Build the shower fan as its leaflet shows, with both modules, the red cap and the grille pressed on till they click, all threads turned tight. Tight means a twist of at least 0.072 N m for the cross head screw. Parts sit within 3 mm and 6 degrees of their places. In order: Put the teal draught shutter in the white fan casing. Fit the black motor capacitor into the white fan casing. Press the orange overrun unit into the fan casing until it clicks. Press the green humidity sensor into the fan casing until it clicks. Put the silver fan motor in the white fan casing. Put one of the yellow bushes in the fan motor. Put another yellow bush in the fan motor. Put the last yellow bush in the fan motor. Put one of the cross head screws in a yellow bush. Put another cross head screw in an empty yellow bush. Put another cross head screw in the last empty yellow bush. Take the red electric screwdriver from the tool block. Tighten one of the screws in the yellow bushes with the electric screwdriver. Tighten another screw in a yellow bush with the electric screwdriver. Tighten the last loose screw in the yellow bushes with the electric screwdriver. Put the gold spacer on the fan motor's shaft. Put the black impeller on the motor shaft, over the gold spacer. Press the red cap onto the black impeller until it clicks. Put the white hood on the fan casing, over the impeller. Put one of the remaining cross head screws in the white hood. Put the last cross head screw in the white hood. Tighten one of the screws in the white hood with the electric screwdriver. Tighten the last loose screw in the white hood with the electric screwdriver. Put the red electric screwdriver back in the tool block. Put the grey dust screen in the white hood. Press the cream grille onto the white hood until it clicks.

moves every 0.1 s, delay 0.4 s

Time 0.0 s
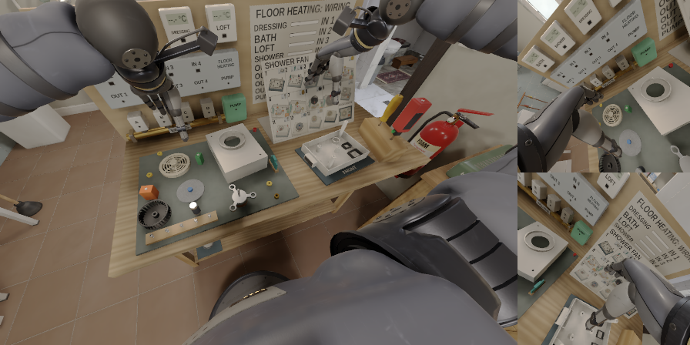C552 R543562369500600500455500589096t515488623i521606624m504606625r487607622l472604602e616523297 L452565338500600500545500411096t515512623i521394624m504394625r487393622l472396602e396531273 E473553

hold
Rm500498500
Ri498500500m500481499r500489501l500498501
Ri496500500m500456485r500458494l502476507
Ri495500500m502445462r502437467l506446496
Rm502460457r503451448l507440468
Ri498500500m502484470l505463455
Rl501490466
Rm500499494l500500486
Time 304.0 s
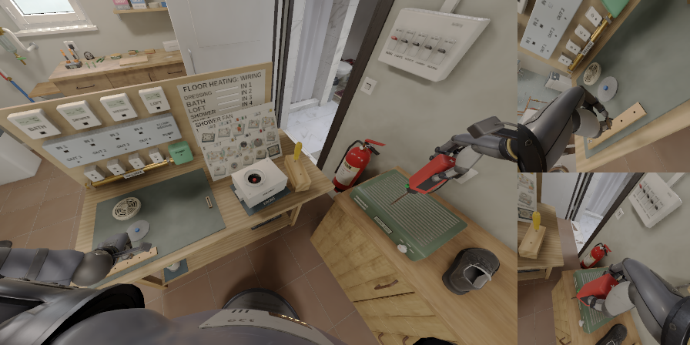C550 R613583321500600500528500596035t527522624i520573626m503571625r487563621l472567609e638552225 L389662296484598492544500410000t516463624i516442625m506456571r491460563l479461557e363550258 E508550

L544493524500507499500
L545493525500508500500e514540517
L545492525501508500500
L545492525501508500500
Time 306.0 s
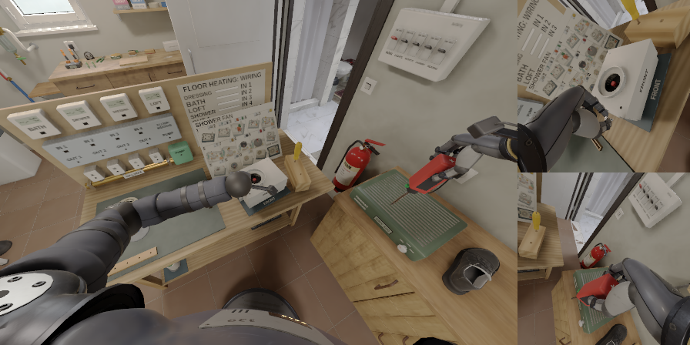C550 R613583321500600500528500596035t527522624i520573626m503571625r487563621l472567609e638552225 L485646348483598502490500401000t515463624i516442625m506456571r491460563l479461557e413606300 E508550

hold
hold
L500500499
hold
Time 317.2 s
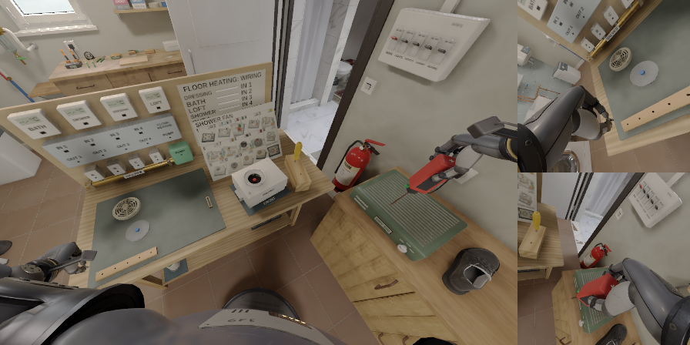C550 R613583321500600500528500596035t527522624i520573626m503571625r487563621l472567609e638552225 L364647283485598491554500416000t515466624i516445625m506456571r490459563l479461557e367525256 E508550

L540500532501509500500
L542500533501509500500
L542500533500508500500
L542500533500508500500
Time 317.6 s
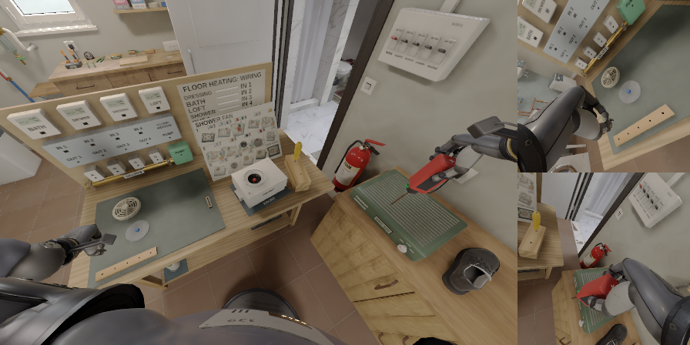C550 R613583321500600500528500596035t527522624i520573626m503571625r487563621l472567609e638552225 L379642295484598492543500410000t515466624i516445625m506456571r490459563l479461557e369520257 E508550

L541500533500509500500
L540501533501509499500
L541500532501508499500
L542500532500508500500
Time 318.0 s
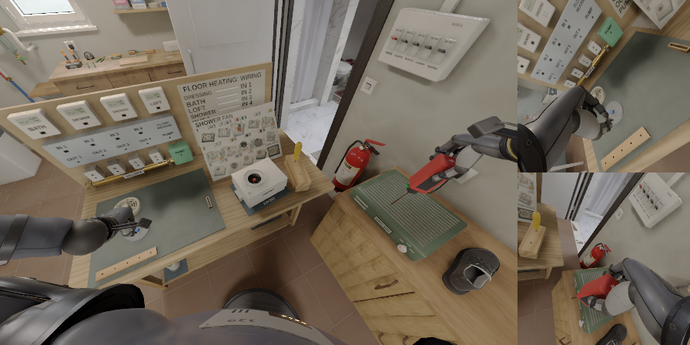C550 R613583321500600500528500596035t527522624i520573626m503571625r487563621l472567609e638552225 L397642309483598494532500405000t515466624i516445625m506456571r490459563l479461557e365532260 E508550

L541500533500509500500
L541500533501509500500
L542500533501509500500
L542500533501509500500
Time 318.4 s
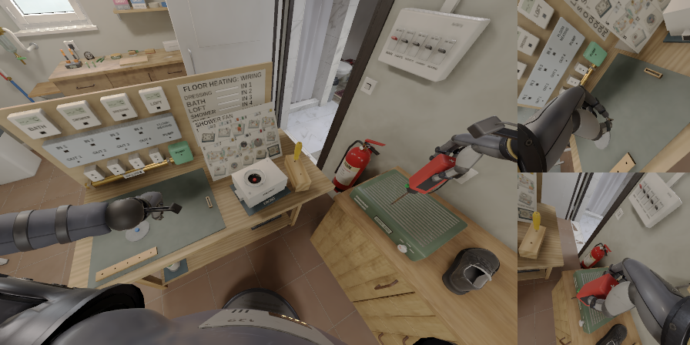C550 R613583321500600500528500596035t527522624i520573626m503571625r487563621l472567609e638552225 L415642323483599497520500402000t515466624i516445625m506456571r490459563l479461557e363559260 E508550

L542500533501509500500
L541500532500508500500
L541500532500508500500
L541500532501509500500
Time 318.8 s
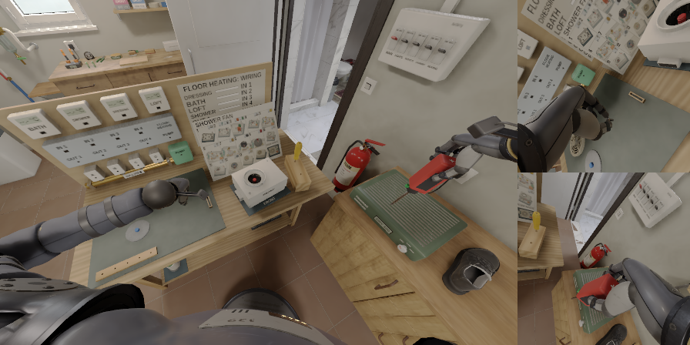C550 R613583321500600500528500596035t527522624i520573626m503571625r487563621l472567609e638552225 L433642338483599499506500400000t515466624i516445625m506456571r490459563l479461557e373589267 E508550

L541500532501509500500
L541500532501508499500
L541499533501508499500e535503530
L541499533500508500500
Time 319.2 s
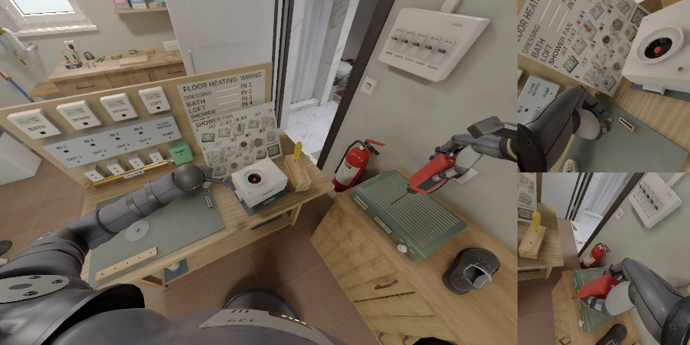C550 R613583321500600500528500596035t527522624i520573626m503571625r487563621l472567609e638552225 L451642352482598501494500400000t515466624i516445625m506456571r490459563l479461557e389603281 E508550

L541500533500509500500
L541500532501509499500
L539500531501508499500
L537500529501507499500
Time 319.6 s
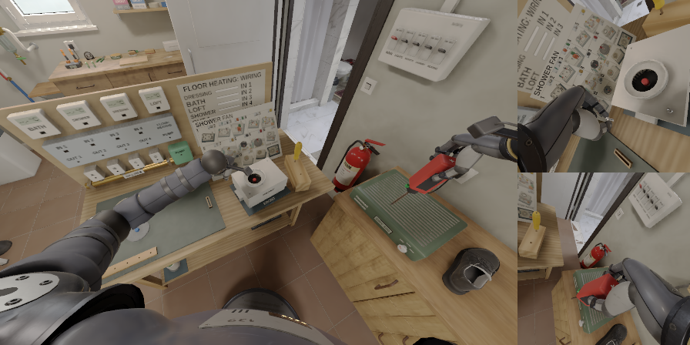C550 R613583321500600500528500596035t527522624i520573626m503571625r487563621l472567609e638552225 L469642367483598503481500402000t515466624i516445625m506456571r490459563l479461557e405607294 E508550

L538501530501508499500
L539503531501508499500
L538506531501507500500
L534508528501507500500
